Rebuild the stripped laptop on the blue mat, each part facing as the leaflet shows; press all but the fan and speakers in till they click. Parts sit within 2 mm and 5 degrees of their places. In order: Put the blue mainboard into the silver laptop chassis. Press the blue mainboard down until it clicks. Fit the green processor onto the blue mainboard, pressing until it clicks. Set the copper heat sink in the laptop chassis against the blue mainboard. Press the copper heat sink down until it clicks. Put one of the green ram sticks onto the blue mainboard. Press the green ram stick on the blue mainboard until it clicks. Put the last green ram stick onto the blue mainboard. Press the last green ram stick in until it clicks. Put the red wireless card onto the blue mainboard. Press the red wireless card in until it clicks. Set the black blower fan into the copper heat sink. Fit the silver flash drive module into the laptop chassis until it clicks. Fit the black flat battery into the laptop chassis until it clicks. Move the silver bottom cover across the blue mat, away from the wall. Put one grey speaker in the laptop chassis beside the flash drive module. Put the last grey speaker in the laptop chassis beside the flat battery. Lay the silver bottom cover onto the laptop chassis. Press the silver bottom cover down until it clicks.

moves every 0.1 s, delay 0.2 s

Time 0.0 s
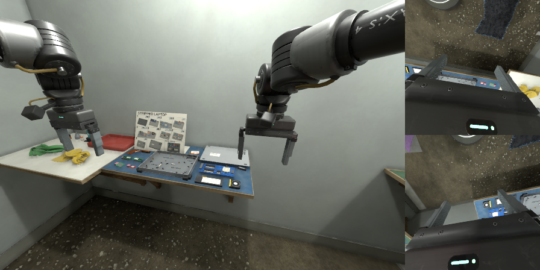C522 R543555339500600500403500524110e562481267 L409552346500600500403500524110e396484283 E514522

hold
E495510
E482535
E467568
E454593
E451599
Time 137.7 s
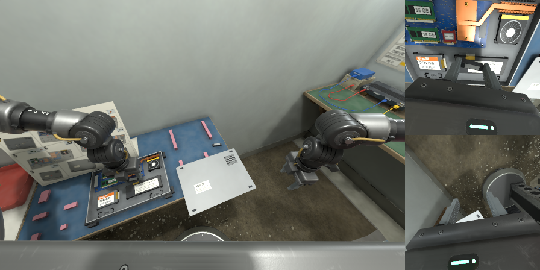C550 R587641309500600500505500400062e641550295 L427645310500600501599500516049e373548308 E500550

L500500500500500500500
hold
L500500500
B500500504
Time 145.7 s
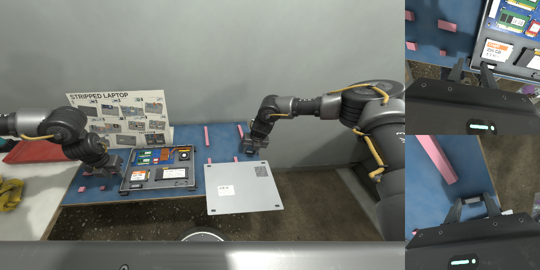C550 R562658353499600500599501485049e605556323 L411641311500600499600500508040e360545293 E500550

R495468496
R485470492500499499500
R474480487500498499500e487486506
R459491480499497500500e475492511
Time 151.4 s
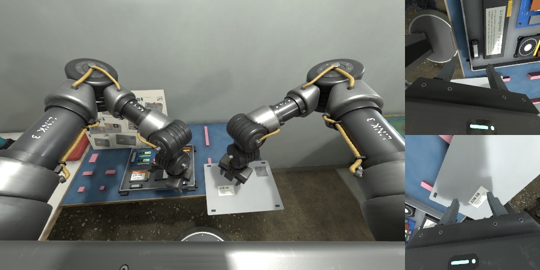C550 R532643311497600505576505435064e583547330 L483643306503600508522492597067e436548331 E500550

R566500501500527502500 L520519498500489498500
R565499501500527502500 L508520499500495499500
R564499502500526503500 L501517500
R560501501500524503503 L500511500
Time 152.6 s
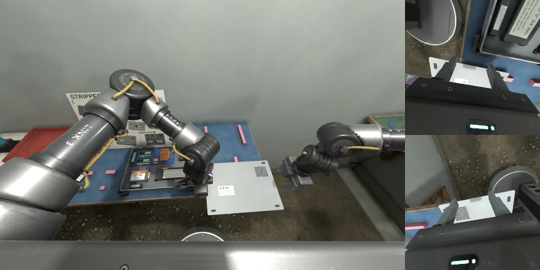C550 R588651312495599509508509401070e643553291 L500653305504599510492491599070e454554329 E500550

hold
R499500500
hold
hold
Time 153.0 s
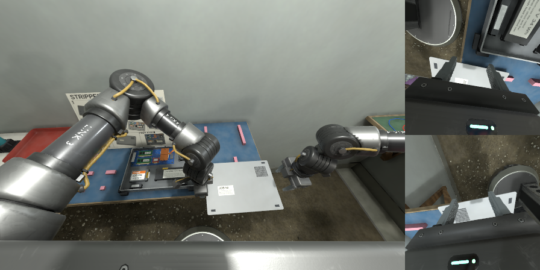C550 R588652313495599509508510401070e643554292 L500653305504599510492491599070e454554330 E500550

R500502500 L500503499
R499505500 L500506500
R499510500 L500511500
R499513499500500501500 L501514501501500501500
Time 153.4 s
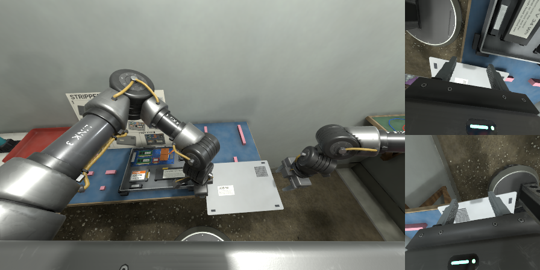C550 R588653313494599509508510401070e643554292 L499653305504599510492491599070e454554330 E500550

R500515499 L501512500
R500513499 L501508500
R500508499 L502503500
R499503500 L503501500
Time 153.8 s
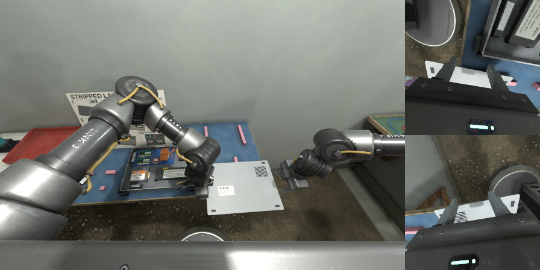C550 R588657312494599509508510401070e643557292 L500658305503599510493490599070e455558329 E500550

R497501500 L506500500
R495500499 L507500500
R493500499 L507500500
R492500499 L505500500
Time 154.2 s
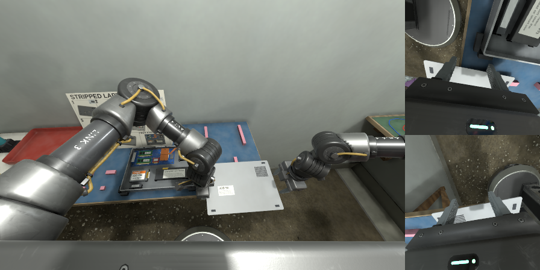C550 R587660312494599509508510401070e643558292 L501659305503599510492490599070e456559329 E500550

R491499500 L506500500
R489500499
hold
R490500500500499503500
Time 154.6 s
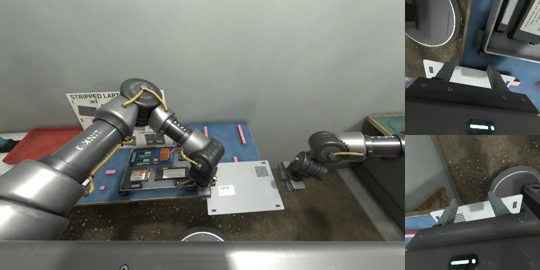C550 R586660312496599510507510401070e641559294 L502659306501599510492490599070e458559328 E500550

R490500500
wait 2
R490497500 L507497500
R490493500 L507493500
R491486500 L507486500
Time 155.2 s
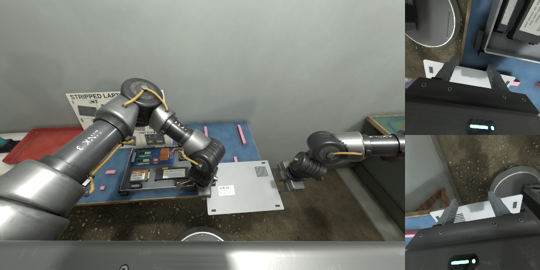C550 R586660312496599510507510401070e640559295 L501659306501599510493490599070e458559328 E500550

R491480499e503486499 L508480500
R492475499e503481499 L508476500
R490475500499499503500e499483501 L506475500499500496500
R483480501498499503500 L499480502498500496500
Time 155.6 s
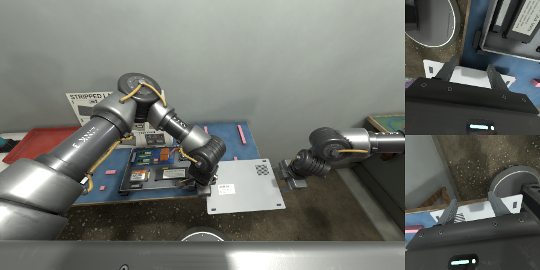C550 R586655312496599510507510401070e641556295 L501654306500599510493490599070e458556328 E500550

R474486504498499503500 L491486505
R462491507498499503500 L478492507498500496500e465492506
R452495509498499503500 L469496509498500496500e455493506
R446498510498499502500 L462498511498500496500
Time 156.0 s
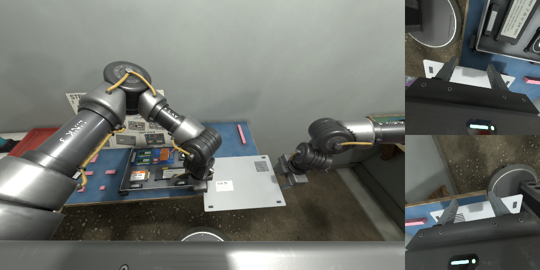C550 R581647313496600508507508401070e638550298 L497647307500600509493491599070e453549330 E500550

R443498510 L460499511498500496500
R442498511499499503500 L458498511
R442498511499499503500e449499533 L459499511498500496500
R442498511499499503500e448499529 L459499511
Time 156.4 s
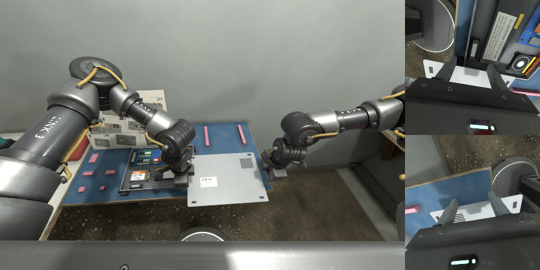C550 R564647317497600505507505400070e622550313 L479647311501600506493494600070e435547331 E500550

R443498511499499503500e450500524 L459499511498500497500
R442499510499499503500e451503520 L459499511498500497500
R443498511499499503500e451501517 L460498512498500496500
R442498511499499503500 L459499512498500496500
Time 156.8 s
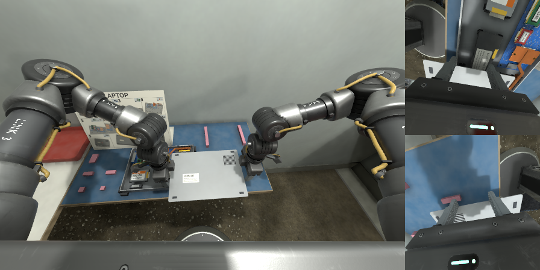C550 R545647321498600502507503400070e602549325 L460647315501600504493496600070e412547328 E500550

R442498511 L459499512
R441498510499499503500 L458500511498499497500
R442498511 L459499512e455496471
R442498510 L459498512e457495469
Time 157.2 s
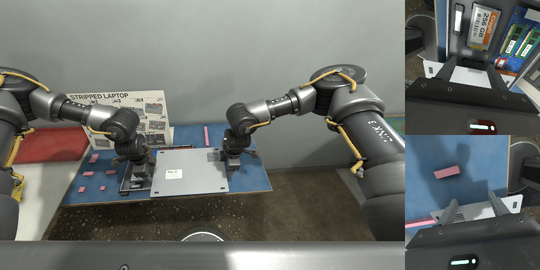C550 R526647326498600500507500400070e583550330 L441647319502600502493498600070e390547319 E500550

R442499510 L459498512e462497469
R443498509 L460498512e465499469
R446498509 L463499511500500496500e469502470
R454498508 L471498510e475507474
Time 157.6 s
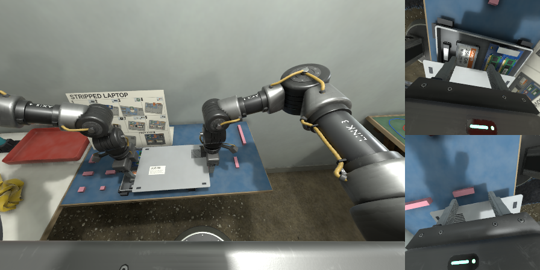C550 R507647330499600499507499400070e564551332 L422647323502600501492499600070e373545307 E500550

R463499505 L480499507e483507481
R475503502 L492503504e493508491
R484505501 L501505503
R490505500 L507504502
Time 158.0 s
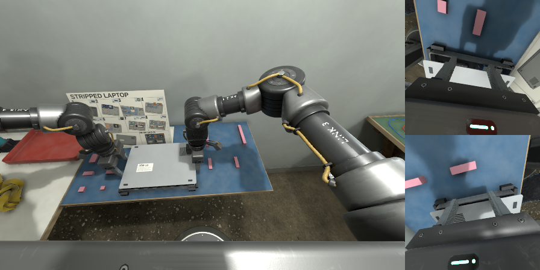C550 R494647333499600499507499400070e551552331 L409647326503600501493499600070e364546297 E500550

hold
hold
hold
R491501497 L508502500
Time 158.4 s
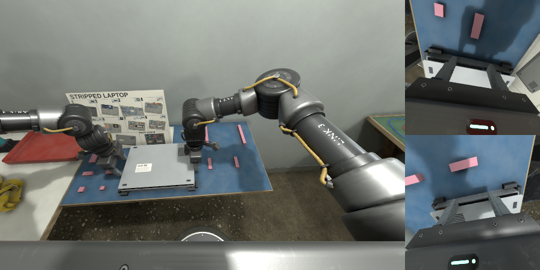C550 R492649333498600499507499400070e548553330 L407649327503600501492499600070e362548296 E500550

R492504497500500504500 L508505500
R492506497 L509506500
R492505498 L509504501
R491503499 L508503500
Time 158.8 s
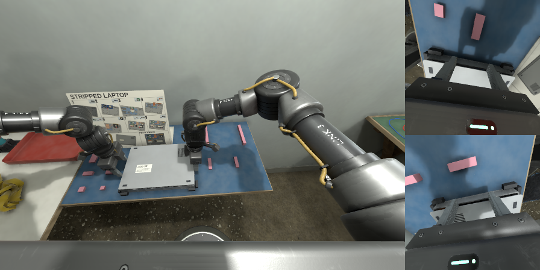C550 R492650333498600499507499400070e548554330 L407650326503600501492499600070e363549297 E500550

R491502499 L508502501
L508501501
hold
hold
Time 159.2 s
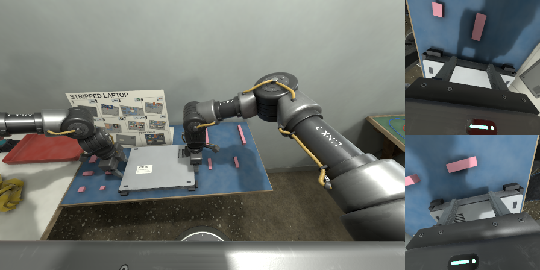C550 R492652333498600499507499400070e548556330 L408652326503600501492499600070e363550297 E500550

R491497499 L508498501
R491495499 L508496501
R491494499 L508494501
R492494498 L509494502
L510495503500501497500
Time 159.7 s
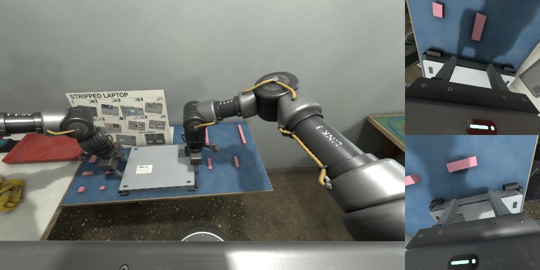C550 R492651333498600499507499400070e548555330 L407651326503600501492500600070e363550297 E500550

R493498499501501503500 L510498504
R492500499 L509501504
R491502499 L509503502
R491503498 L508503501
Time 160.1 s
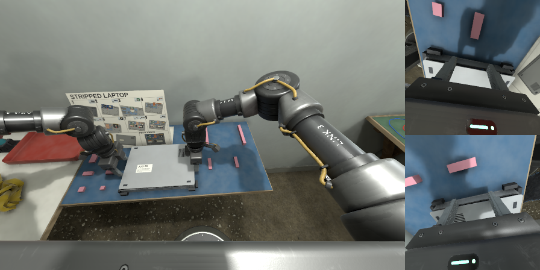C550 R493651333498600499506499400070e548555330 L408651327503600501493499600070e363549297 E500550

R491502498
L509500501
hold
L509500501499500497500
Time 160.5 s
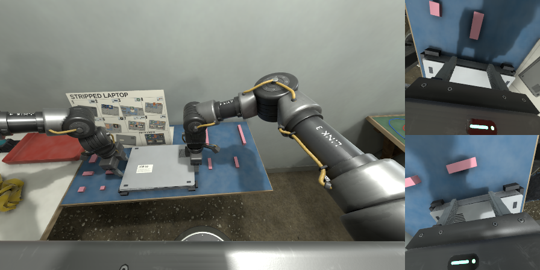C550 R493652333498600500506500400070e548556330 L408652327503600501493499600070e363550298 E500550

hold
hold
R491497499 L508498501
R491495499 L508496501
R491494499 L508494501
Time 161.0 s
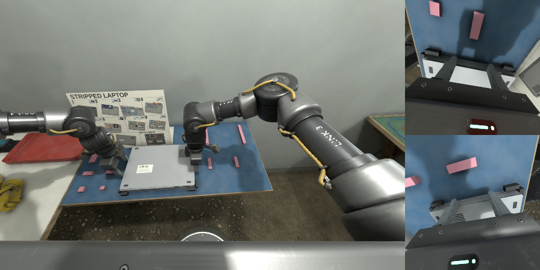C550 R493652333498600500506500400070e548556330 L408652327503600501493500600070e363550298 E500550

R491494498 L509494500
R491496498500499503500 L508496499
L508498498500499497500
R490500499 L508500499
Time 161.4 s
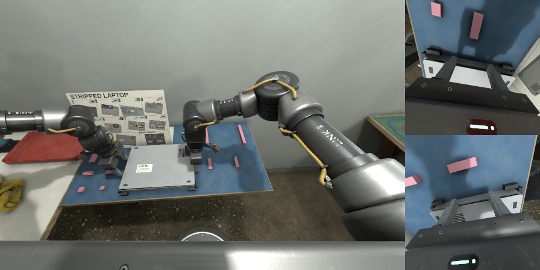C550 R493650333498600500506500400070e548555330 L408651327503600500493500600070e363549297 E500550

R491502499 L508502500
R491503498 L508503501
R491502498e501500499 L509502501
Re499500500
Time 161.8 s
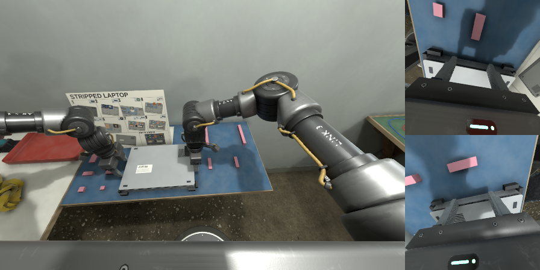C550 R492651333498600499507500400070e548555330 L407651326503600500492500600070e363549297 E500550

R491499499
hold
L508499502
hold
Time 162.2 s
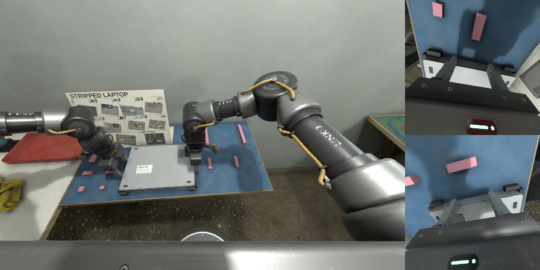C550 R492652333499600500507500400070e548555330 L407651326503600500492500600070e363550297 E500550

R493498499 L507499501
R496498499 L503499501
R500498499 L500499501
R503499500 L497499501
R505496500 L495496500
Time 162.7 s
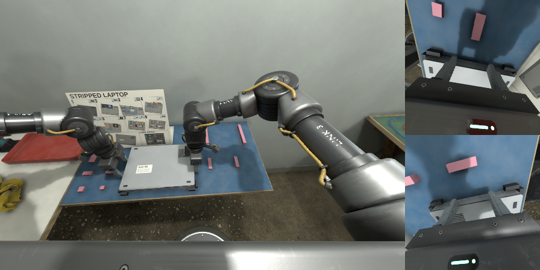C550 R492651333497600499507500400070e548555330 L407651326504600500493500600070e363550297 E500550

R504491501 L496490499
R504483500 L502488500
R505477499 L509491500e504492505
R512477496500500500505 L521495501500500501497
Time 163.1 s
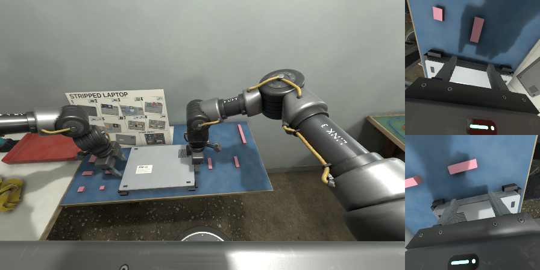C550 R494649333496600500507500400070e551554331 L406649326505600500492500600070e361549294 E500550

R522482495 L537497504
R534489492500500499509 L551500505500500502500
R541489491e537488501 L559500505499500502497
R546489488500500499505e540486499 L562500505499500502495e551500543
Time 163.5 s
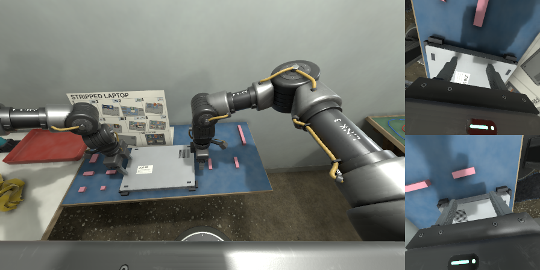C550 R500642332496600500507500400080e557549332 L416648328505600501492500600067e366548300 E500550

R547489487 L561499505500500502500e555499539
R546488487499500498505 L554499504e551500531
R546488488 L543500503500500501500
R546489488499500498505 L528503502500500501500
